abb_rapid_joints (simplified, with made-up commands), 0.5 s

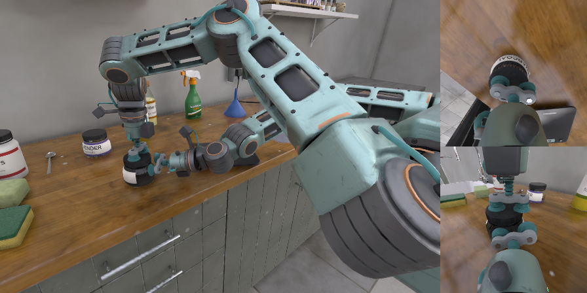R joints 92 -14 67 75 3 42 98, 596 295 46, 71 66 -23, 70 -67 26, 0. L joints 121 -12 -50 74 -67 -38 -110, 617 326 75, -1 0 -100, 63 -77 -1, 0. Torso joints 630. Camera 20 504 392, 71 -55 -44, -60 -80 2
T_ROB_R: MoveAbsJ [91.6,-13.5,66.6,74.8,3.1,42.2,98.1], v10, fine, tool0;
T_ROB_R: g_MoveTo 0.0;
T_ROB_L: MoveAbsJ [121.1,-12.3,-50.2,74.3,-67.0,-38.2,-109.5], v10, fine, tool0;
T_ROB_L: g_MoveTo 0.0;
Set_torso [629.8];

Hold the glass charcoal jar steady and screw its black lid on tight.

T_ROB_R: MoveAbsJ [91.7,-13.5,66.3,74.5,2.9,42.5,97.9], v20, fine, tool0;
T_ROB_R: g_MoveTo 40.0;
T_ROB_L: MoveAbsJ [121.5,-12.7,-50.6,75.4,-67.0,-37.2,-110.4], v10, fine, tool0;
T_ROB_L: g_MoveTo 40.0;
